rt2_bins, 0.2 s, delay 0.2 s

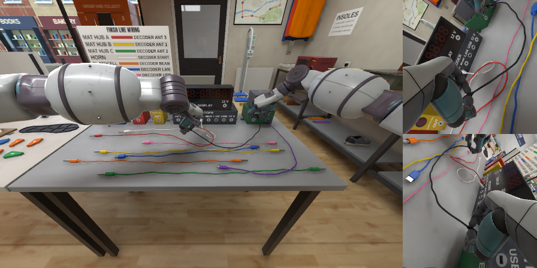R 938 -307 69, 33 0 -95, 4 100 1, 0, tips 24 44 133, 27 73 135, 9 55 79. L 791 59 80, 27 27 -92, -83 55 -9, 0, tips 24 -44 133, 27 -72 136, 9 -55 80. Base. Head 0 33. Camera 267 0 397, 84 0 -55, 0 -100 0

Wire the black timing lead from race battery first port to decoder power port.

0 132 127 116 128 128 128 254 128 128 128 128 128 128 128 128 128 128 128 128 128 128 128 255 128 128 128 128 128 128 128 128 128 128 128 128 128 128
